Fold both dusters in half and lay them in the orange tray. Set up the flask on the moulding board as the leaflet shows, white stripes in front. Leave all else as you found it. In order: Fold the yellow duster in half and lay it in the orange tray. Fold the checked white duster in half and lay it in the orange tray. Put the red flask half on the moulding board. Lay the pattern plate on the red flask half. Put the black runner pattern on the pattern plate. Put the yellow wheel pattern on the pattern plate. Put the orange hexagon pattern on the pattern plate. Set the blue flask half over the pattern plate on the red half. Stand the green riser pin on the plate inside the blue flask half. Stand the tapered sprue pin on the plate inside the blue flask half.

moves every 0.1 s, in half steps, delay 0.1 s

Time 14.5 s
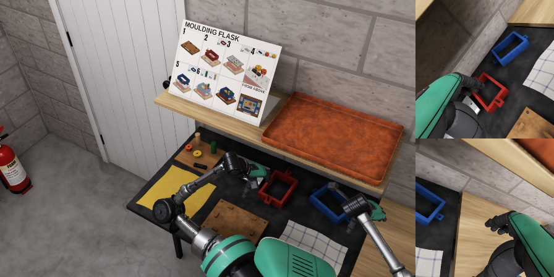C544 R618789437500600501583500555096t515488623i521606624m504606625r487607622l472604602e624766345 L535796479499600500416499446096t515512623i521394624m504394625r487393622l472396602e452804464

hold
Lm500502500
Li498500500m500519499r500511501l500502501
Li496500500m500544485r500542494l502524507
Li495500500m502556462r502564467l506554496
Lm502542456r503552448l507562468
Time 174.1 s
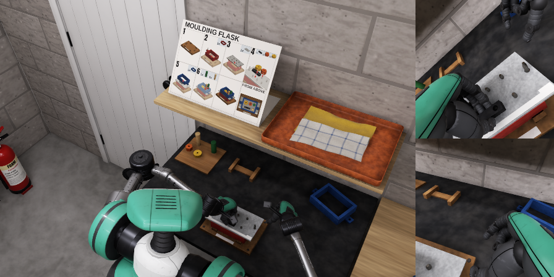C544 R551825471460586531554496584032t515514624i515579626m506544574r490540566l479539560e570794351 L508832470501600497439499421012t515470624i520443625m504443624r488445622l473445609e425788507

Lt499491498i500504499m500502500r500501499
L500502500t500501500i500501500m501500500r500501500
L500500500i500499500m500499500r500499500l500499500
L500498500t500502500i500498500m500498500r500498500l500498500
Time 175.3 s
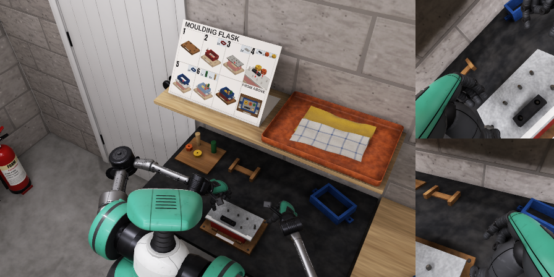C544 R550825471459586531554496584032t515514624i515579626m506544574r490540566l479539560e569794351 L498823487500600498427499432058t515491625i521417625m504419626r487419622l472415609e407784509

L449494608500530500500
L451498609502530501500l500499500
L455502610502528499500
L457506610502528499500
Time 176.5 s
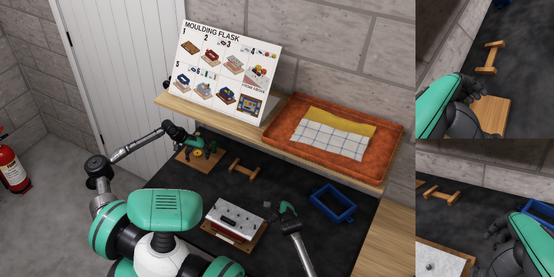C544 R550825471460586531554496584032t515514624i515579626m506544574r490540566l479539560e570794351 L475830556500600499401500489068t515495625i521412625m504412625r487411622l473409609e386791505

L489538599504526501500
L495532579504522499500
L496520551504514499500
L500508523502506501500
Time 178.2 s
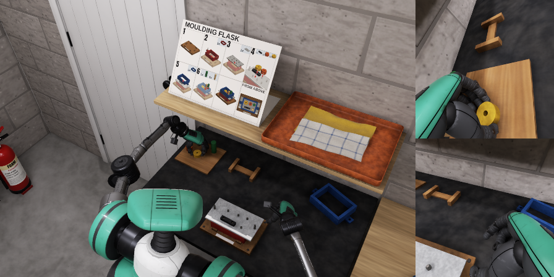C544 R551825471459586531554496584032t515514624i515579626m506544574r490540566l479539560e570794351 L475845574501600500400501504035t515479625i521429626m504429625r487430622l473426609e406796508

Lt501491498i500506499m500503499
Lt501484496i500509498m500504499
Lt501484496m500504498
Lt501483496i500511497m500507498r500502500l500503500
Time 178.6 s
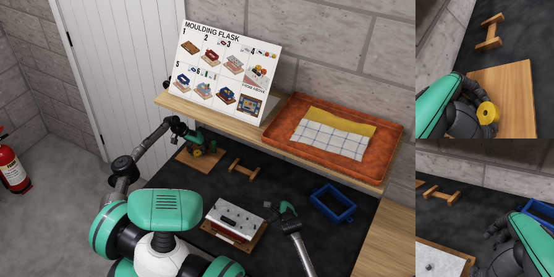C544 R551825471459586531554496584032t515514624i515579626m506544574r490540566l479539560e570794351 L475845574501600500400501504033t515478624i521430626m504430625r487435622l473432609e406796508

Li500512497r500503500
L500492494
L499480481e471490498
L502470457e443488495
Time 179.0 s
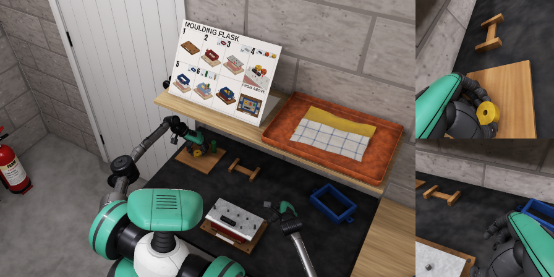C544 R551825471459586531554496584032t515514624i515579626m506544574r490540566l479539560e570794351 L475844573501600500400501504032t515478624i522431626m503430625r487437622l473435609e406796508

L504464426e422490491
L511466401e414494487
L518464391e427488486
L525464389
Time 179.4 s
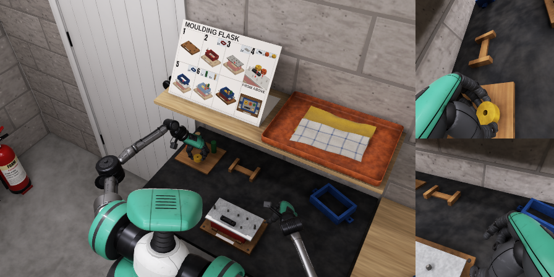C544 R550825471459586531554496584032t515514624i515579626m506544574r490540566l479539560e570794351 L476837555500600501400500504032t515478624i522431626m503430625r487438622l473435609e389793506

L529462390
L532466391
L534466391
L538468392
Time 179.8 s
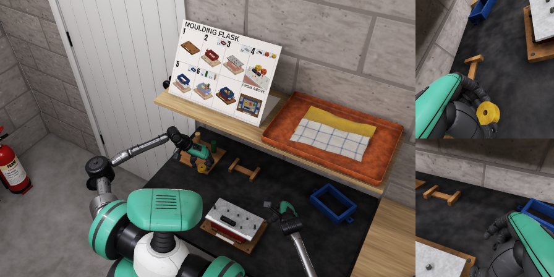C544 R551825471459586531554496584032t515514624i515579626m506544574r490540566l479539560e570794351 L482831536500600501400500504032t515478624i522431626m503430625r487438622l473435609e383792504

L540470393
L544472394e517486507
L548474393498502499500e526486509
L550478394e538488513
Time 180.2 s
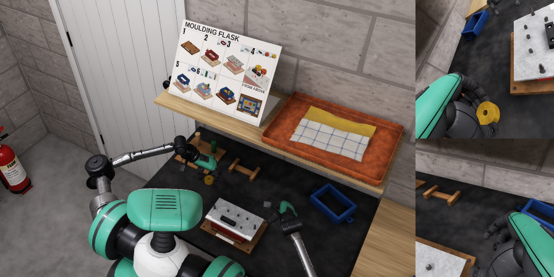C544 R551825471459586531554496584032t515514624i515579626m506544574r490540566l479539560e569794351 L491824512500600500400500505032t515478624i522431626m503430625r487438622l473435609e385789505

L552482394e550490514
L556488397498500501500e558492516
L559494400e569494515
L551510414e566500510
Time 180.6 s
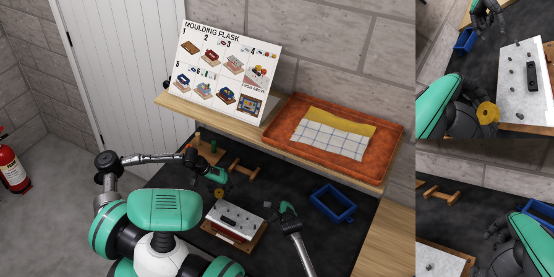C544 R551825471460586531554496584032t515514624i515579626m506544574r490540566l479539560e569794351 L500822493500600499400500505032t515478624i522431626m503430625r487438622l473435609e392787507

L538524438e546506505
L522526465
hold
hold
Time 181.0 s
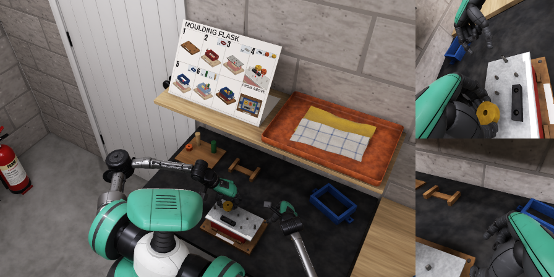C544 R551825471460586531554496584032t515514624i515579626m506544574r490540566l479539560e569794351 L507826482500600499400500505032t515478624i522431626m503430625r487438622l473435609e403788508

L499500502
L500500500
hold
L500504500499500496500
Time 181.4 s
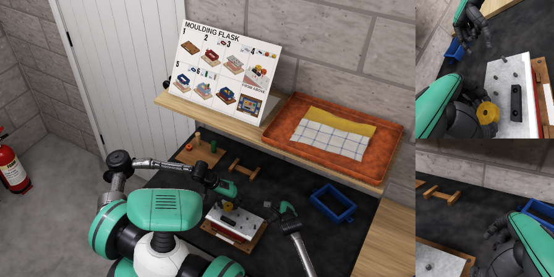C544 R551825471459586531554496584032t515514624i515579626m506544574r490540566l479539560e569794351 L507826482500600499400500505032t515478624i522431626m503430625r487438622l473435609e403788508

L498510499
L498518499499500496500
L500520500
L500522500
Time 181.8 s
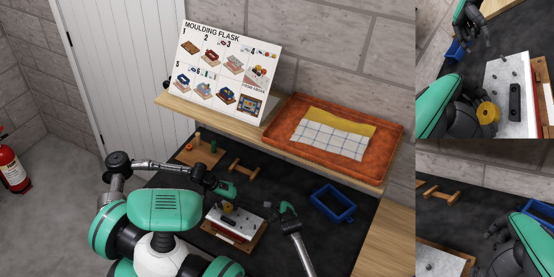C544 R551825471459586531554496584032t515514624i515579626m506544574r490540566l479539560e569794351 L507830482502600498400503505032t515478624i522431626m503430625r487438622l473435609e401790508

L500520500
hold
L498506499
Li498512497m501507498
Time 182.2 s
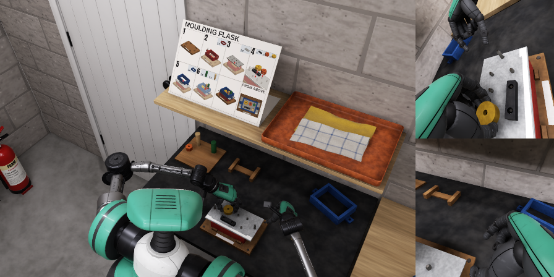C544 R551825471460586531554496584032t515514624i515579626m506544574r490540566l479539560e569794351 L507832482503600498400503505032t515478624i522431626m503430625r487438622l473435609e401792508

hold
L500502500
Lt501492499i500506499m501504499
L500500500t500499500i501500500m499500500
L500498500t500501500i501499500m500499500r500499500l500499500
L500496500t500501500i500498500m500498500r500498500l500498500
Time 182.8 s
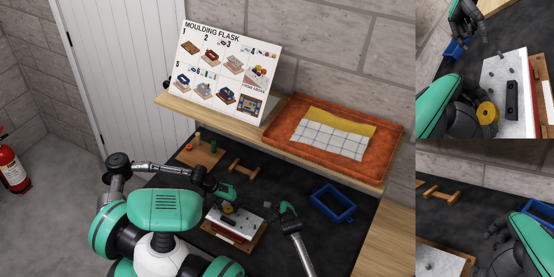C544 R551825471459586531554496584032t515514624i515579626m506544574r490540566l479539560e569794351 L507832482503600498400503505034t516479624i522430626m503430625r487438622l473435609e401792508

L500484500t500502500i500498500m500498500r500497500l500497500
L498468499500498500500t500502500i500497500m500497500r500496500l500496500
L489456509500490500500t500508500i500491500m500492500r500489500l500487500
L474452528500478500500t500512500i500487500m500487500r500482500l499480500
